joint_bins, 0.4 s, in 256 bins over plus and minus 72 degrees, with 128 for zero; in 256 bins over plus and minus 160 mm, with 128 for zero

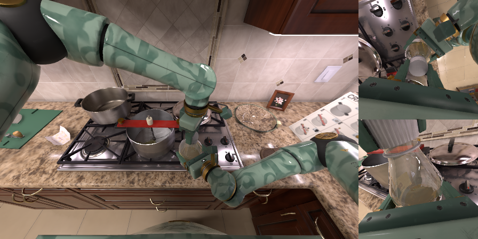R joints 69 35 -120 129 -4 -85 -52, 387 -41 134, 81 47 -34, 50 -86 -1, 91. L joints 120 0 -116 96 139 -76 164, 377 -46 246, 0 0 -100, -87 50 0, 43. Torso joints 464. Base. Head 0 45. Camera 112 0 594, 71 0 -71, 0 -100 0

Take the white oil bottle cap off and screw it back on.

128 128 128 128 128 128 128 189 118 132 139 128 122 113 80 78 128 128 128 128 128 128
